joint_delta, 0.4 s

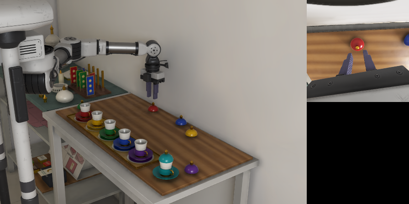R joints -51 93 94 78 86 87 143, 828 121 852, -1 -1 -100, 18 -98 1, 29. Torso joints 598. Base. Camera -272 -1380 1555, 55 75 -37, 81 -59 1

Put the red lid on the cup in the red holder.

R514493506476508491510500 B500500500
